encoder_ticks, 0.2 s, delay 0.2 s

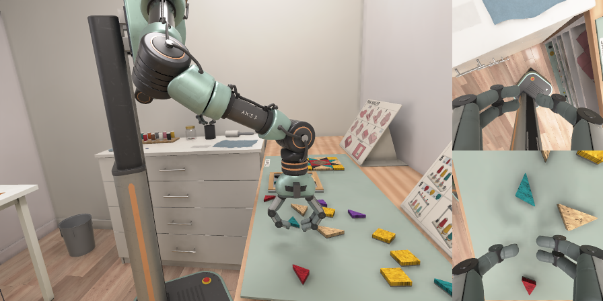R joints -25 48 85 50 -62 24, 274 -519 42, 0 0 -100, 89 -46 0, 24, tips 0 -21 130, 12 20 131, -12 20 131. L joints -24 39 134 36 -101 152, 287 315 211, 1 0 -100, 58 -81 1, 22, tips 0 20 130, 12 -19 131, -12 -19 130. Torso joints 919. Base. Camera -44 -1009 390, 29 93 -24, 94 -32 -8
1763,2596,3018,2616,1344,2316,24,0,-21,130,12,20,131,-12,20,131,1773,2490,3567,2454,903,3772,22,0,20,130,12,-19,131,-12,-19,130,919,0,0,2048

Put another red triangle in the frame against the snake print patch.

1709,2683,2884,2794,1454,2014,24,0,-22,130,12,21,131,-12,20,131,1773,2490,3567,2454,903,3772,22,0,20,130,12,-18,131,-12,-18,130,919,0,0,2048
